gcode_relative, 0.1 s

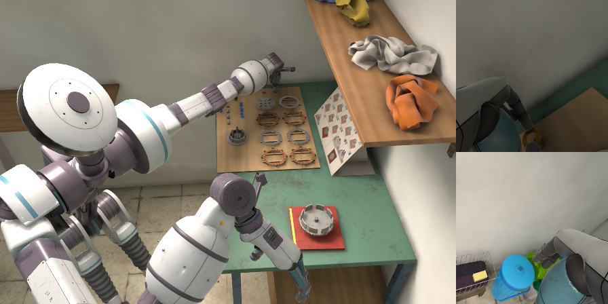R 687 100 458, 0 1 -100, 100 0 0, 119, tips 21 -14 152, 30 130 154, 6 130 155. L -116 1182 37, 1 0 -100, 66 -75 1, 11, tips 25 -34 134, 26 -77 135, 9 -54 82. Base. Camera 959 -336 1351, -50 52 -69, 75 66 -4

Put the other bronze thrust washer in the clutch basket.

T2 G91 G1 X-0.2 Y-0.2 Z4.8 A0.0 B0.0 C0.0 S0.0
